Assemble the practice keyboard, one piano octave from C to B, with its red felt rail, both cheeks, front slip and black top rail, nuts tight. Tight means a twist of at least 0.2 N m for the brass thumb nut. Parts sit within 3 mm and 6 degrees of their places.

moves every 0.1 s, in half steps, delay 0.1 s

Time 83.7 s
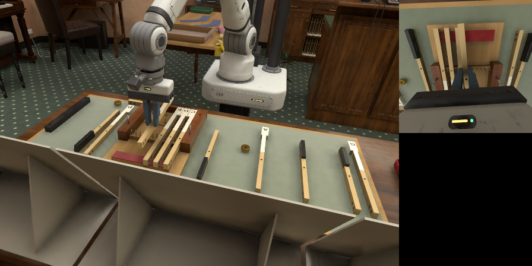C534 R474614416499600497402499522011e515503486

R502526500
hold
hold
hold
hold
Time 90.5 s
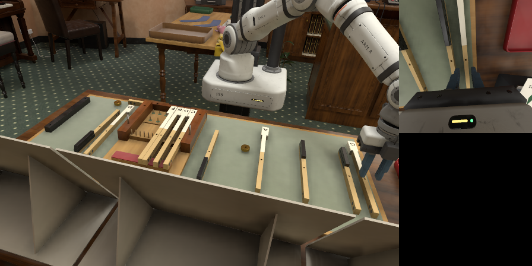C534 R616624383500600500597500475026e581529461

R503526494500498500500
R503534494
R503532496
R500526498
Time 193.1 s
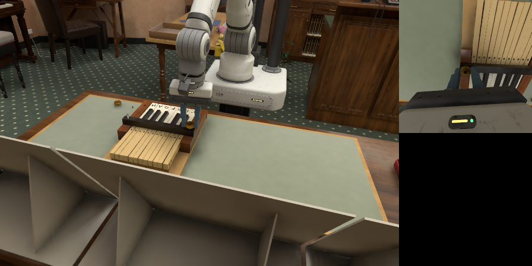C534 R500616422499600500401499510025e527497489

hold
R500500500500496500500
R500498500500474500500
R500498500500446500500
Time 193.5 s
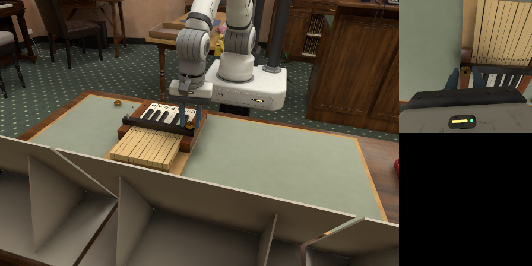C534 R500616422499600500400499510032e527497489

R500498500500414500500
R502500500500394500500
R500500500500386500500
R500500500500384500500
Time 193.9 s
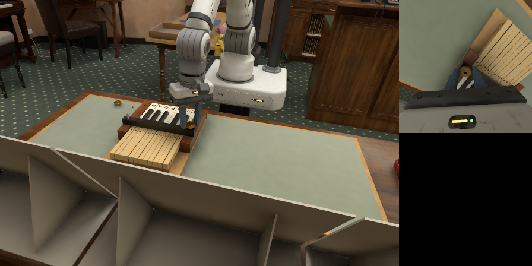C534 R500616422499600500409499458032e527497489

R500500500500384500500
R500500500500384500500
R500500500500384500500
R500500502502382500500
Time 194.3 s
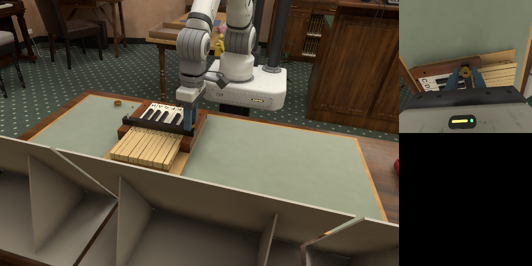C534 R500616422499600499477499403032e527497489

R500500502502382500500
R500500500500384500500
R500500500500384500500
R500498500500384500500
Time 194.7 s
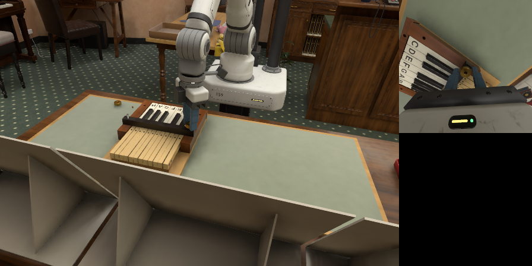C534 R500616422499600499555500416032e527497489

R500498500502382500500
R500500500502384500500
R500500500500384500500
R500500500500384500500
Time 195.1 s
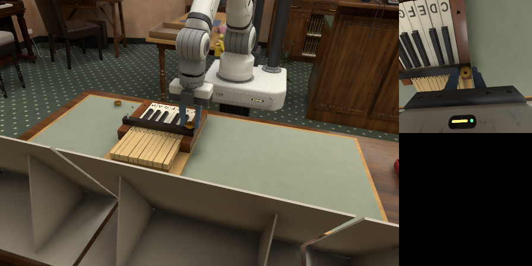C534 R500616422499600500598501482032e527497489

R500498500500382500500
R500500500502382500500
R500500500500384500500
R500500502500384500500
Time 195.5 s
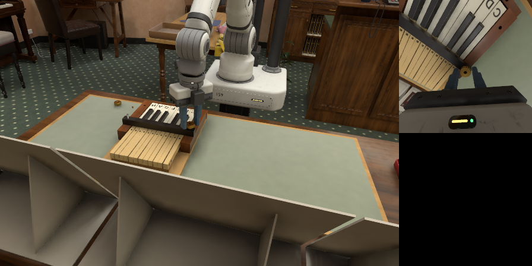C534 R500616422499600500581501559032e527497489

R500500502500384500500
R500500500500382500500
R500500498500382500500
R500498500500384500500
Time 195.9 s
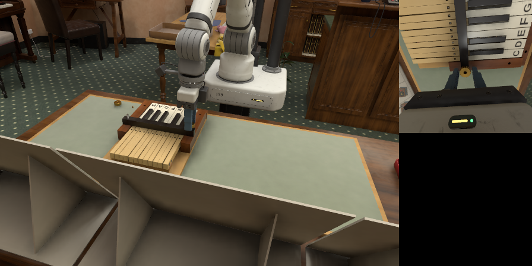C534 R500616422500600500523500597032e527497489

R500498500500384500500
R500500500500386500500
R500500500500402500500
R500500502500422500500
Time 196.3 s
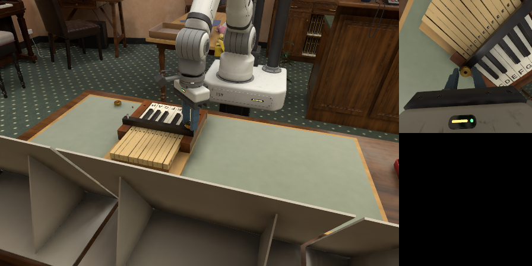C534 R500616422499600500438500578032e527498489

R500498502500454500500
R500500500
hold
R500500500500500500468
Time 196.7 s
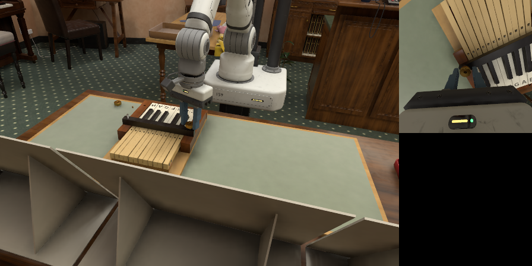C534 R500616422499600500419500558032e527497489

hold
hold
hold
R500500500500506500500
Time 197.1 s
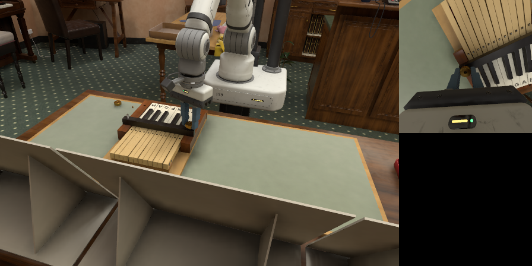C534 R500616422499600500419500558025e527497489

R500500500500528500500
R500500500500556500500
R500500500500584500500
R500500500500604500500
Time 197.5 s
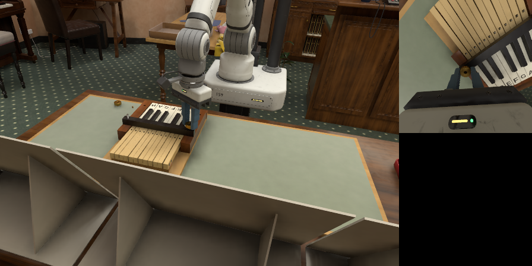C534 R500616422499600500436500577025e527497489

R500500500500614500500
R500500500500616500500
R500500500500616500500
R500500500500618500500
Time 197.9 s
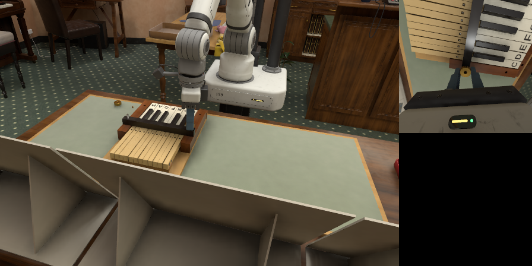C534 R500616422500600500509500600025e527498489

R500500502500618502500
R500498502500618502500
R500498502500616500500
R500498502498616500500
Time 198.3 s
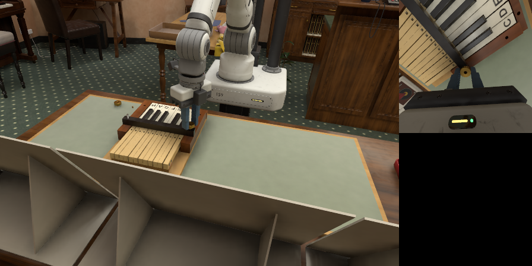C534 R500616422499600500579501561025e527497489

R500498502500616500500
R502498502500616500500
R502498502500618500500
R502498502500618500500
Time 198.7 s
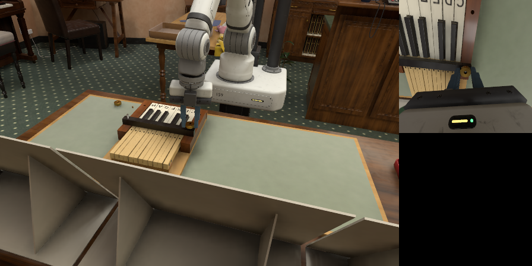C534 R500616422499600500600501496025e527497489

R502498502500616500500
R502498502500616500500
R502498502500616500500
R502498502500618500500
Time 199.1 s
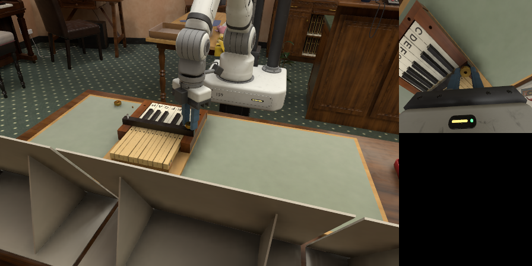C534 R500616422499600500558500418025e527497489

R502498500498618500500
R502498500498616500500
R502498500498616500500
R502498500500616500500
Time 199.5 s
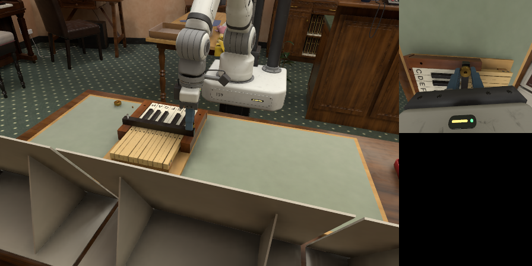C534 R500616422499600500490499400025e527497489

R502498500498618500500
R502498500498618500500
R502498500498616500500
R502498500500614500500
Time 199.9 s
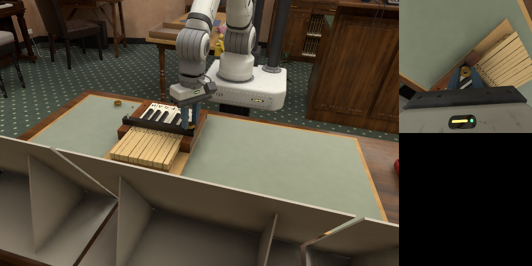C534 R500616422499600500415499447025e527497489

R502498500500598500500
R502498500500578500500
R502498500498546500500
hold
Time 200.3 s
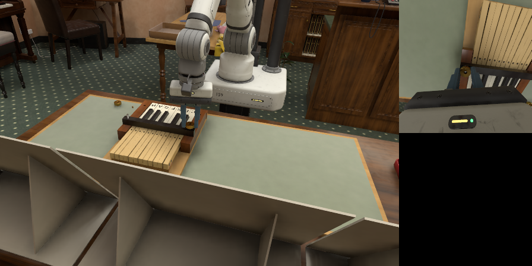C534 R500616422499600500400499507025e527498489

hold
hold
R500498500500500500514
R500498500500500500507
hold
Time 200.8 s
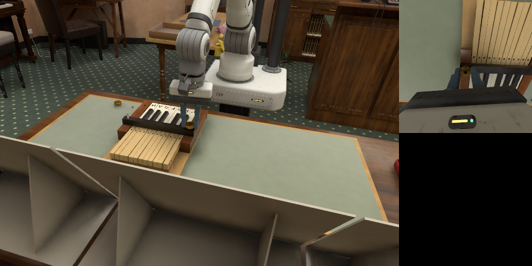C534 R500616422499600499401499511027e527497489

hold
hold
hold
R500500500500484500500
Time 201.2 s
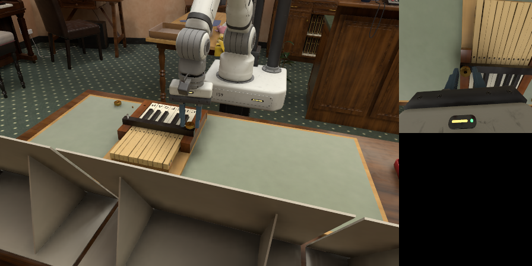C534 R500616422499600499401499511032e527497489

R500500500500458500500
R500500500500428500500
R500498500502404500500
R500498502502390500500
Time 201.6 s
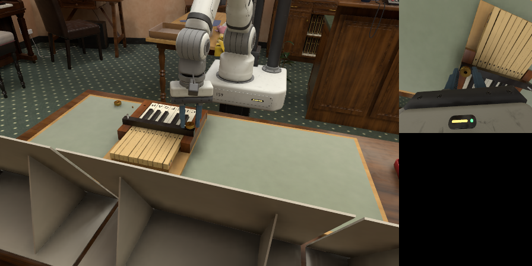C534 R500616422499600499403499476032e527497489

R502500500500384500500
R500500500500384500500
R500500500500384500500
R500500500500384500500
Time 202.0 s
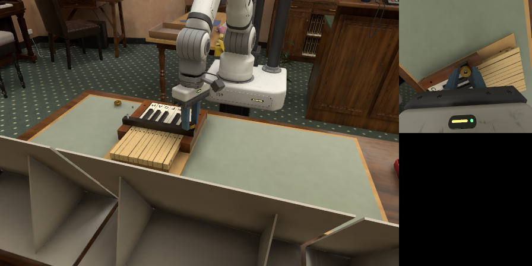C534 R500616422499600499449499414032e527497489

R500500502500384500500
R500498500502382500500
R500500500502382500500
R500500500502384500500
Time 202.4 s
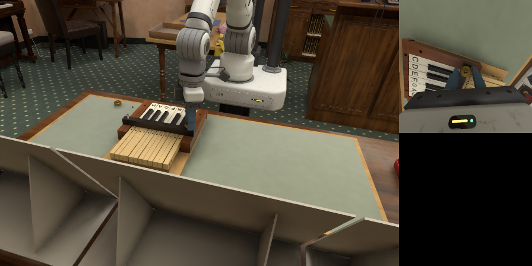C534 R500616422499600500528500404032e527497489

R500500502500384500500
R500498500500384500500
R500500500500384500500
R500500500500384500500
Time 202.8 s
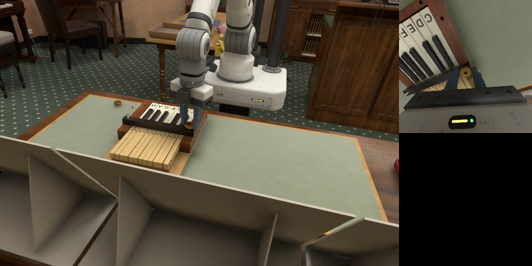C534 R500616422499600499589500453032e527497489

R500500500502382500500
R500498500502382500500
R500500500500384500500
R500500500500384500500
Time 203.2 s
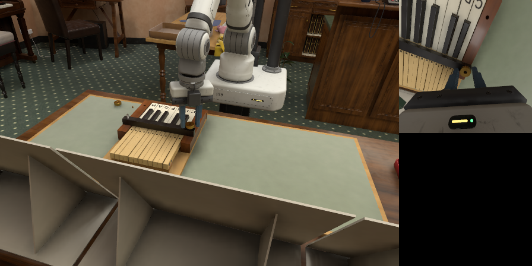C534 R500616422499600500595501533032e527497489

R500500502500384500500
R502500500500382500500
R500500500500384500500
R500498500500384500500
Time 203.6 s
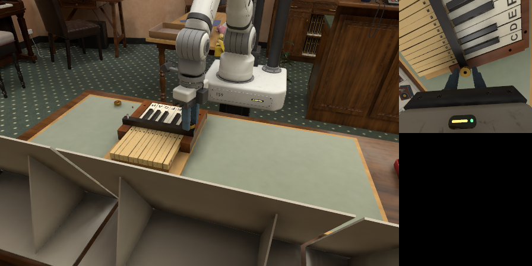C534 R500616422499600500551501586032e527497489

R500498500500384500500
R500500500500382500500
R500500500500382500500
R500500500500394500500
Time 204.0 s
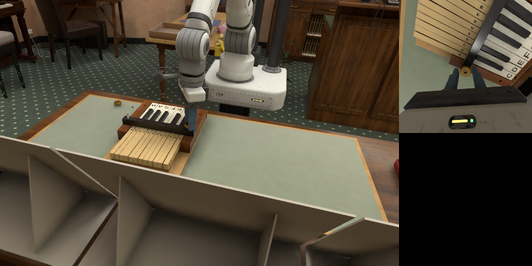C534 R500616422499600500463500593032e527497489

R500498500500410500500
R500498502500438500500
R500500500500470500500
hold
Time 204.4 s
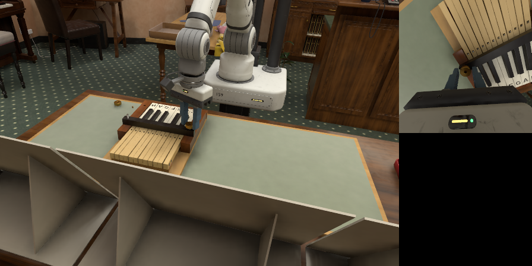C534 R500616422499600500419500559032e527497489

R500500500
R500500500500500500468
hold
hold
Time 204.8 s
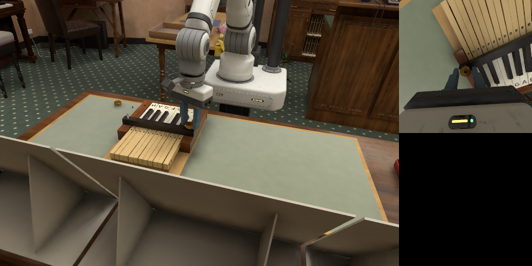C534 R500616422499600500419500558029e527497489

R500500500
hold
hold
R500500500500516500500
R500500500500542500500
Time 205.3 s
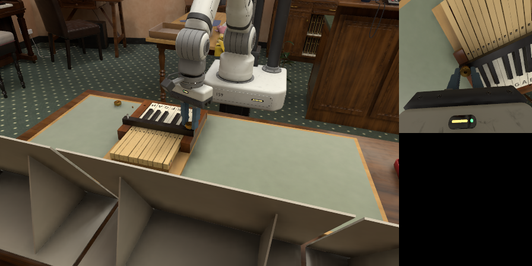C534 R500616422499600500419500558025e527498489

R500500500500570500500
R500500500500596500500
R500500500500610500500
R500500500500616502500
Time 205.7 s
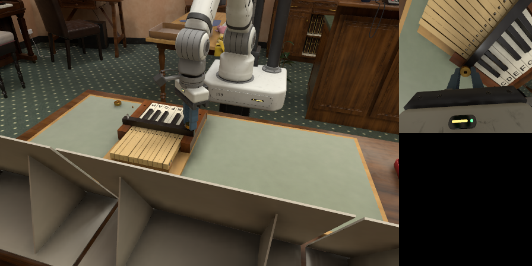C534 R500616422500600500451500587025e527498489

R500500500500616502500
R500500500500616500500
R500500502498616500500
R500500502498618500500
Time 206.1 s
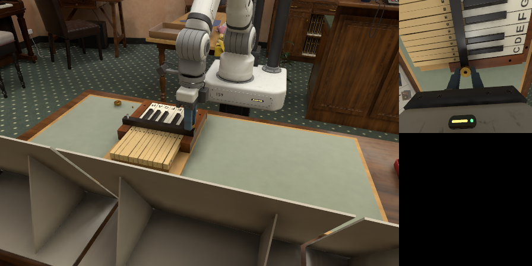C534 R500616422499600500538500592025e527498489

R500500502500618500500
R500500502500618500500
R500500502500616500500
R500500502500616500500
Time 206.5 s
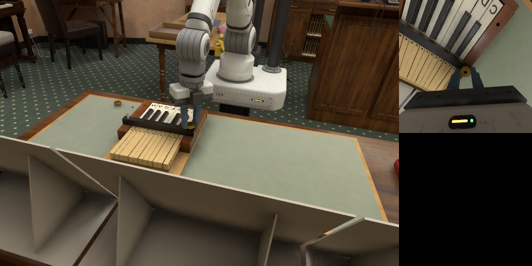C534 R500616422499600499590501544025e527497489

R502500502500616500500
R502500502500618500500
R502500502500618500500
R502500502500616500500
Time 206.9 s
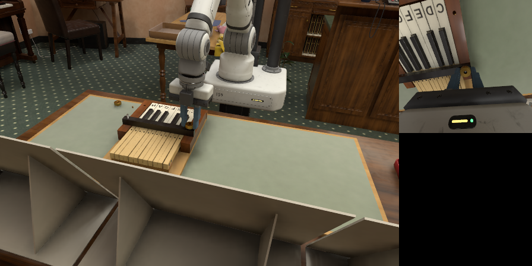C534 R500616422499600500590501456025e527497489

R502500502500616500500
R502500502498616500500
R502500502498618500500
R502500500498618498500
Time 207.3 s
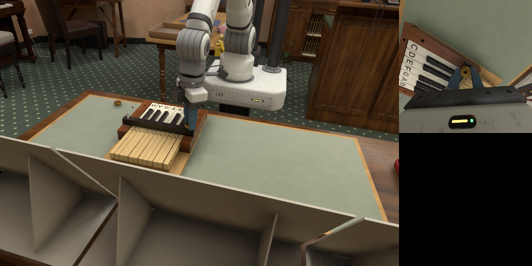C534 R500616422499600499531500405025e527497489

R502500500500616498500
R502500500500616498500
R502498500500616500500
R502498500500618500500
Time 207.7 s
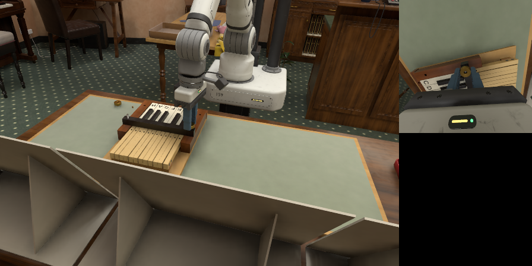C534 R500616422499600500452499412025e527498489

R502498500500616500500
R502498500498616500500
R502498500498608500500
R502498500500590500500
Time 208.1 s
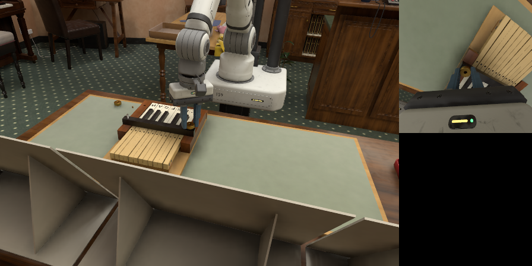C534 R500616422499600500403499474025e527498489

R502498500500562500500
R500498500500530500500
hold
hold
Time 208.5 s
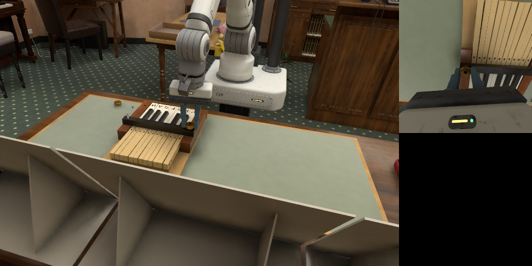C534 R500616422499600500401499510025e527498489

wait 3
R502496500
hold
hold
R500496500500500500515
R500496500500500500507
hold
hold
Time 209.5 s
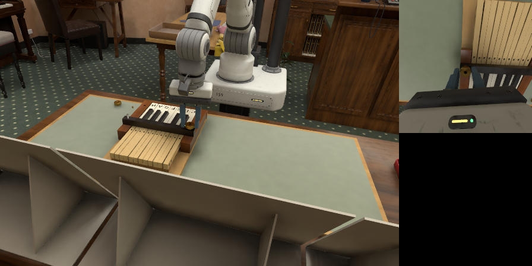C534 R500616422499600500401499510029e527497489

R502500502500486500500
R502500502500460500500
R500500500500430500500
R500500500500404500500
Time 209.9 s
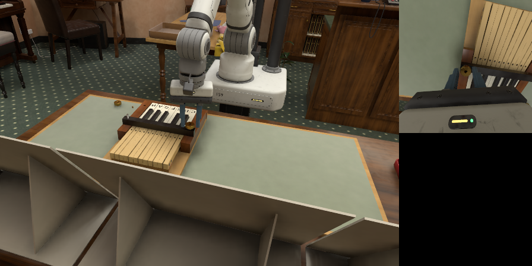C534 R500616422499600500400499493032e527497489

R500502500500390500500
R500500500500384500500
R500500500500384500500
R500500500502384500500
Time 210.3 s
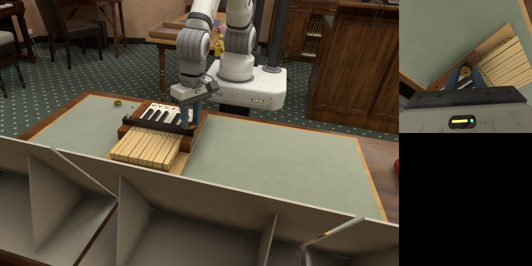C534 R500616422499600499433499426032e527497489

R500500500502382500500
R500498500500382500500
R500498500500384500500
R500498502500384500500
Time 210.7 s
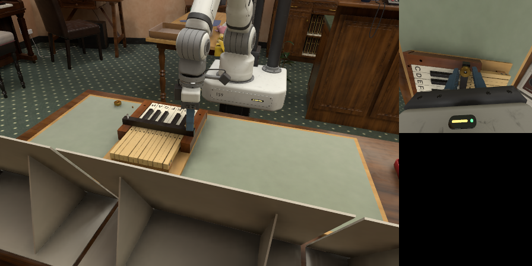C534 R500616422499600499508499400032e527497489

R500500500500384500500
R500500500500384500500
R500500500502384500500
R500500500502382500500
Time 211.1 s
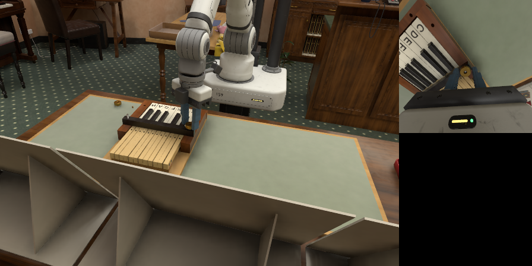C534 R500616422499600499577500436032e527497489

R500500500500382500500
R500500502500384500500
R500498502500384500500
R500500500500384500500
